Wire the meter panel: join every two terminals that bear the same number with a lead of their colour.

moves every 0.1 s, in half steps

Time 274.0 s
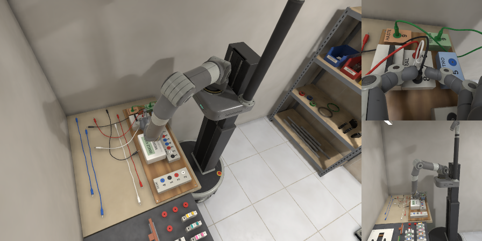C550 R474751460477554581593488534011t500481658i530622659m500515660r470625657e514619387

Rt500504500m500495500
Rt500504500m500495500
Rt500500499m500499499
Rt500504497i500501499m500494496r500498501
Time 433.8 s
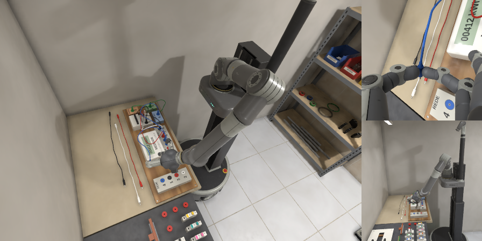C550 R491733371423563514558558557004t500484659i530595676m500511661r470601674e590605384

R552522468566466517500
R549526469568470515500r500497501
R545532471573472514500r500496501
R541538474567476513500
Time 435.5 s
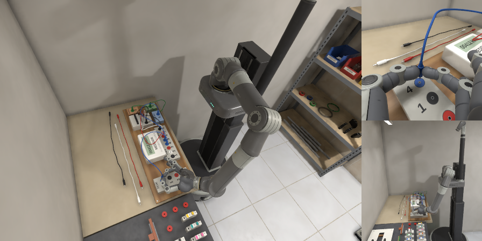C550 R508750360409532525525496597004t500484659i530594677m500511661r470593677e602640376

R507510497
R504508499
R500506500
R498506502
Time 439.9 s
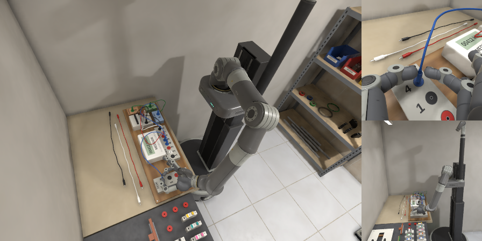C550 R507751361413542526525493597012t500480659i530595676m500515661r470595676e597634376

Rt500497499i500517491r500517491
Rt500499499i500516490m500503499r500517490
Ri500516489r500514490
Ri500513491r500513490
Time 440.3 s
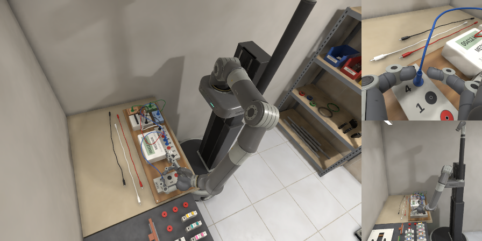C550 R507751361413542526525493596018t500478658i530615665m500519660r470614665e596633376

Ri500509493
Rt500505500i500504497m500495500r500506495
hold
Rm500495500
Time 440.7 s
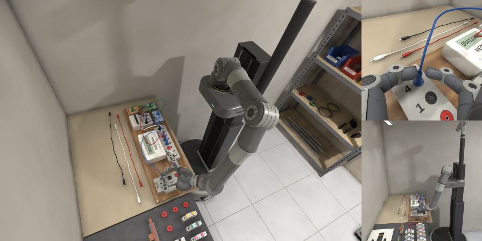C550 R507751361413542526526493596010t500482658i530624658m500515660r470624657e596633376

Rt500504500m500495500
Rt500500501m500495500
Rt500498500m500495500
Rt500500499m500499499
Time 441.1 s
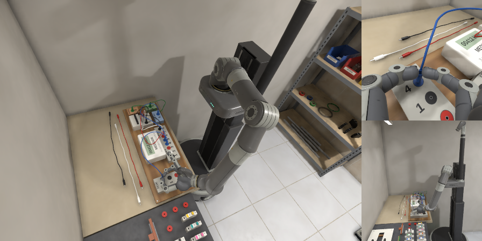C550 R507751361413542526526493596004t500482658i530625657m500510660r470625657e596633376

Rt500503499i500498502m500497498r500498502
Rt500506497i500493506m500493495r500494505
Rt500509496i500493506m500489494r500493506
Ri500492506m500489494r500492506
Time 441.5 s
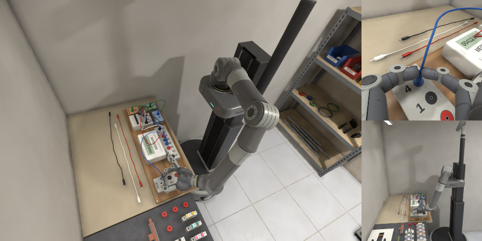C550 R507751361413542526526493596002t500483658i530618662m500509659r470619662e596633376

Ri500492506r500492506
R500504502t500509495i500492506m500488493r500492506
R500510502i500492505r500492505
R500516502i500492505r500492505
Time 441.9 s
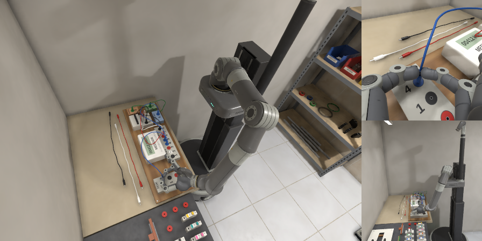C550 R506751361413542526526493596001t500484658i530610669m500508658r470610668e596633376

R500520500i500492505r500492505
R502524498i500492505m500489495r500492505
R504528499i500493503r500492504
R502524498
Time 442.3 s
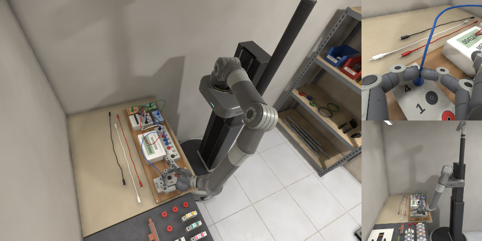C550 R506753361413542526526494596001t500484658i530598675m500508657r470599674e595635375

R502524498i500497501r500495502
Ri500497501r500496502
hold
hold
hold
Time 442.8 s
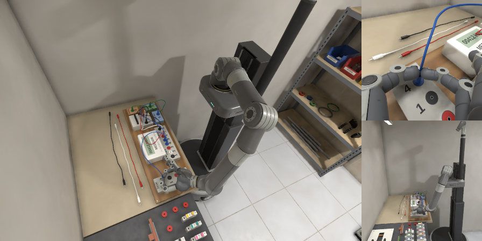C550 R506753361413542526526494596001t500484658i530595676m500508657r470594677e595635375

hold
R500510498t500507496i500502499m500491497r500503498
R500498498t500501498i500513494m500501500r500515492
R498496498t500494499i500522487m500511502r500517490
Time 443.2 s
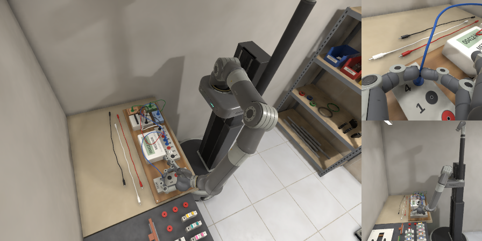C550 R506752361413543526525493596002t500484658i530603672m500509658r470603672e595634375

R500494498t500491500i500521487m500514502r500522486
R514488488t500491501i500516489m500513503r500519487
R531480472t500495500i500510492m500507501
R541464462t500498500m500502500
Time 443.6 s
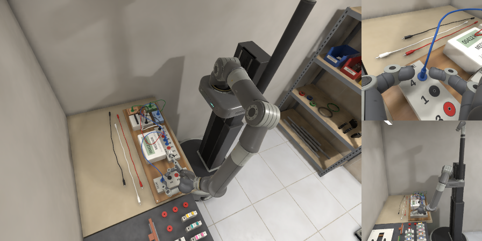C550 R511749357413542526525493596024t500475657i530623659m500523660r470624658e597632376

R545446457
R541426458500496498500e527444519
R532414465503486494500
R513420480506466487500
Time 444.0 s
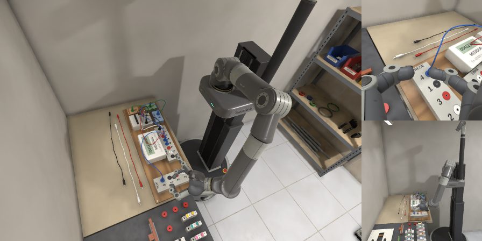C550 R519734348413544522520492598025t500475658i530625657m500523660r470624658e602620380

R495432493509448479500
R483440505514438476500
R474444512518432477500
R469456515522440479500
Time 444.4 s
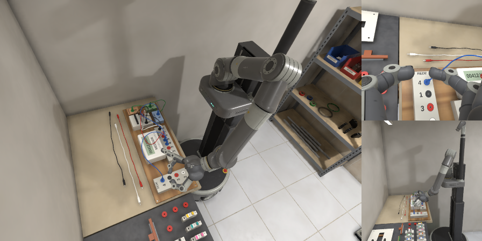C550 R515720347420558488472482594025t500475658i530625657m500523660r470624658e601594393

R465470519521452485500e477440543
R459476518520456489500e468454533
R448480522527456486500
R432486530531456481500
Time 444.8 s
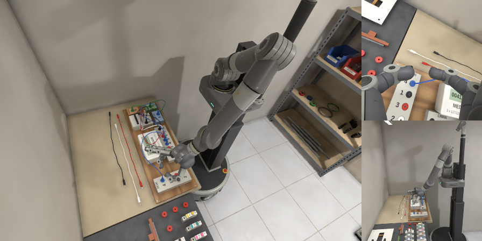C550 R507715351434570473439471573025t500475658i530625657m500523660r470624658e592581402

R424498534536462477500
R424508530537470473500
R438516522535478471500
R449524518533486473500
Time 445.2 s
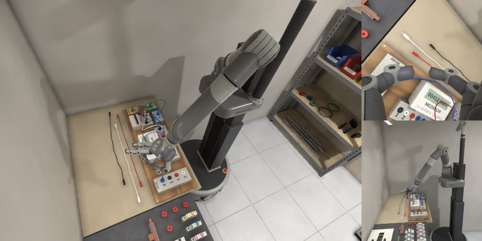C550 R490717359458589483416469545025t500475658i530625657m500523660r470624658e578581402

R455528517531492472500
R457532515533496471500e453564452
R459538514536498467500
R459544514538500466500
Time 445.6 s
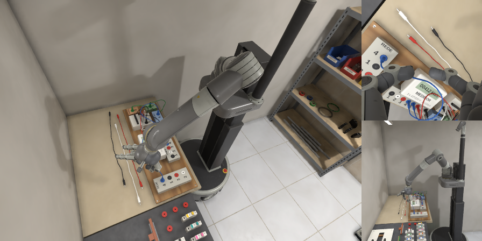C550 R481725363481598507409480536025t500475658i530625657m500523660r470624658e568595391

R464550512538502468500
R470554511535504469500
R474558508533504473500
R476570508528504476500
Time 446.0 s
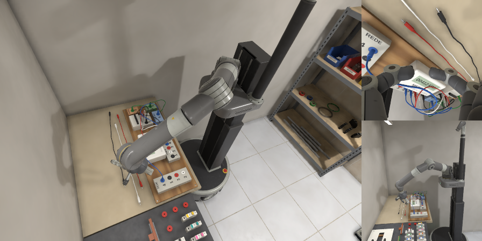C550 R475738366503594534407490535025t500475658i530625657m500523660r470624658e549618384

R479584507522502479500
R483586507512500488500
R491580505
R498562502500500500500
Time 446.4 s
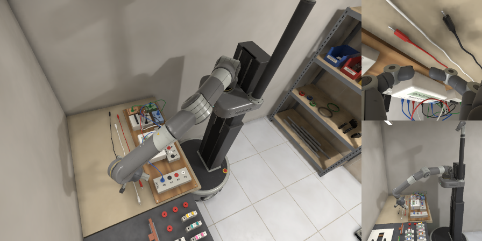C550 R472756367511590542407495535025t500475658i530625657m500523660r470624658e535641385

R498544500
R498524500
hold
hold
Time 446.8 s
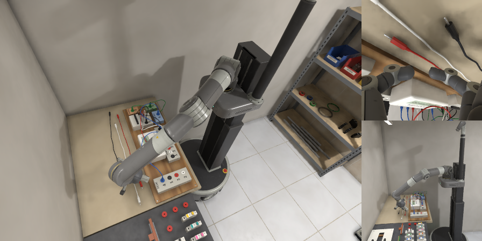C550 R472761367511590542407495535025t500475658i530625657m500523660r470624658e534646385

hold
hold
R500514502498506500500t500498500m500503500
R501530506498512502500
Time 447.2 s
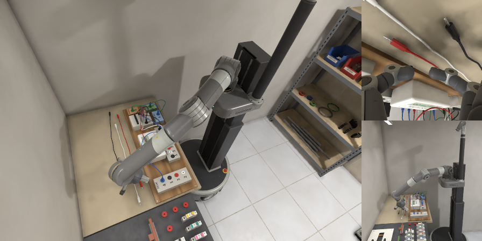C550 R472762367511591541407495537025t500475657i530625657m500523660r470624658e533647386

R501536508
R501532506
R500524502
R500518500
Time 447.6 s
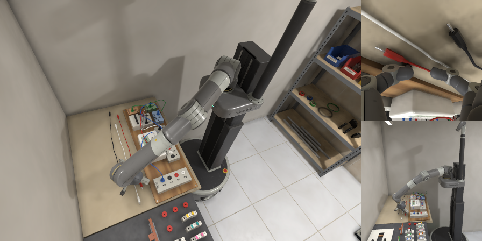C550 R472769369512591540409494540029t500473657i530625657m500526660r470624658e532652386

R500510500
Ri500502498
R500502500500502500500t500499501
hold
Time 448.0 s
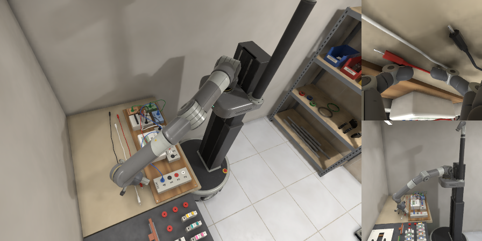C550 R472770369513591540409495541029t500473657i530625656m500526660r470624658e532653386

Ri500499500
Rt500503501m500496500
Rt500504500m500495500
Rt500504500i500501499
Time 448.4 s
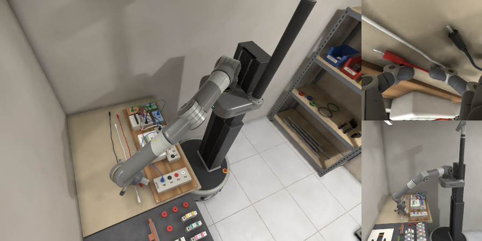C550 R472770369512591540409494541023t500476657i530623658m500522660r470624658e532652386

Rt500503500m500495500
Rt500503500m500495500
Rm500495500
Rt500503500m500495500
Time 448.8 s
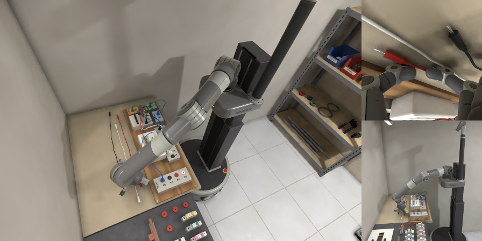C550 R472770369512591540409494541015t500478657i530623658m500516660r470624658e532652386

Rt500503500m500495500
Rt500504500m500495500
Rt500504500m500495500
Rt500504500m500495500
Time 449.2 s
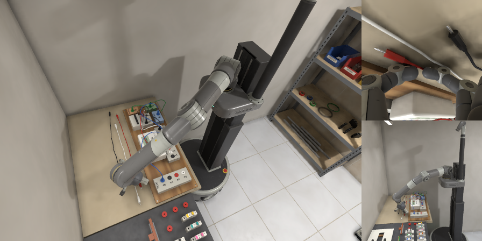C550 R472770369512591540409494541005t500482658i530623658m500511660r470624658e532652386

Rt500504500m500495500
Rt500504500m500495500
Rt500504500m500495500
Rt500504500m500495500
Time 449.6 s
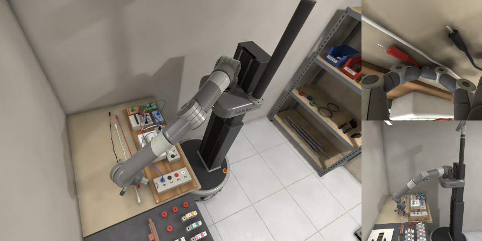C550 R472770369512591540409494541000t500486658i530623658m500506661r470624658e532652386

Rt500505500
Rt500505500m500499499
Rt500502498m500496497
Rt500504497i500499501m500490494r500498501
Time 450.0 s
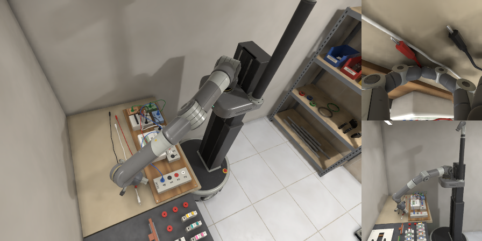C550 R472770368512591540409494541000t500488658i530623659m500507661r470623658e532652386

Rt500507495i500495504m500485491r500494505
Rt500508495i500491507m500484490r500491507
Ri500489508r500493505
Ri500490508r500495503
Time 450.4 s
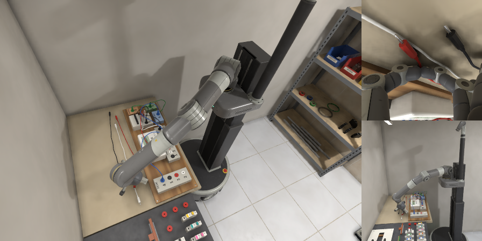C550 R471769369511591540409493541000t500488658i530618663m500506661r470609670e532652386

Ri500490507r500499501
Ri500491507
Ri500491507r500503498
Rr500501499
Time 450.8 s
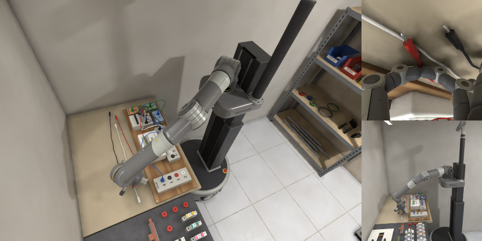C550 R471769369510591540409492541000t500488658i530617664m500506661r470607671e533652386

hold
Ri500491507
hold
R506504501
